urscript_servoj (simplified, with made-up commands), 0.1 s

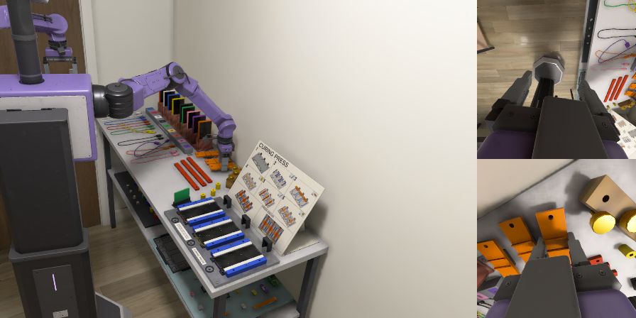R joints 101 43 -42 69 66 -51 13, 286 -706 16, 0 0 -100, -100 3 0, 43. L joints 142 -13 37 68 12 -90 67, 515 -46 374, 0 0 -100, 0 -100 0, 94. Torso joints 830. Base. Camera -1219 -197 923, 82 -32 -48, -32 -94 9
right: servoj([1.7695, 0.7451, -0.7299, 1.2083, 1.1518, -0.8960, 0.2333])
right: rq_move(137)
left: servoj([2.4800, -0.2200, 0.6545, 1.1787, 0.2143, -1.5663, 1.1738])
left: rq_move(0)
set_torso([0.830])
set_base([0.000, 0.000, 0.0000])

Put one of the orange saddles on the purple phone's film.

right: servoj([1.9419, 0.6841, -0.8681, 1.3420, 1.1428, -0.9341, 0.2128])
right: rq_move(165)
left: servoj([2.4820, -0.2180, 0.6546, 1.1822, 0.2136, -1.5644, 1.1727])
set_base([0.000, 0.000, 0.0001])
